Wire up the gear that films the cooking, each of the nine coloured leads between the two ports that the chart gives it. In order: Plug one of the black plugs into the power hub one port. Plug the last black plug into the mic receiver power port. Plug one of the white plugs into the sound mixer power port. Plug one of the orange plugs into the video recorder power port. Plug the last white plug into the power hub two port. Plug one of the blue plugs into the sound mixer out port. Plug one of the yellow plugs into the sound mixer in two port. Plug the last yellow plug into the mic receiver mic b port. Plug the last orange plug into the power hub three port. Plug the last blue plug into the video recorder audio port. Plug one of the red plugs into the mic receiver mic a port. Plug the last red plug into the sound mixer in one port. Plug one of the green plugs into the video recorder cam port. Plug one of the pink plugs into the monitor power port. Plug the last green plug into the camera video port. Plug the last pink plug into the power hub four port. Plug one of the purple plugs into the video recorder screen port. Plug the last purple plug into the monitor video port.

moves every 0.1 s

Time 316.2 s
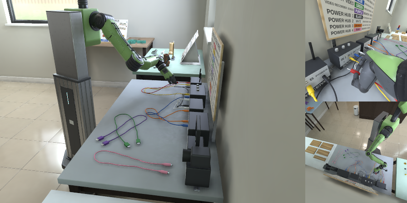C524 R543645656551586504520493402000t518536605i519557607m507545562r490544555e474595617

hold
hold
hold
hold
hold
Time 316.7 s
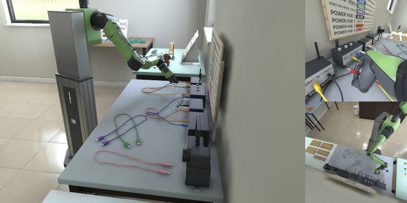C524 R543644657551586504520493402000t518536605i519557607m507545562r490544555e475595619

hold
hold
hold
Rt502506498i502492495m500500501
hold
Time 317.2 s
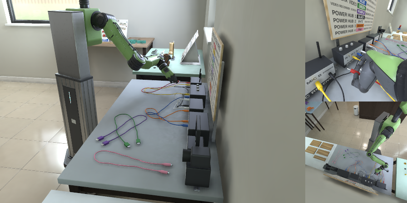C524 R544644658551586504520493402000t518536606i519557607m507545562r490544555e475595620

B500500500
Rt501508497i501491494
R500499499500501500500
R500498495498503501500
R501497491495507503500
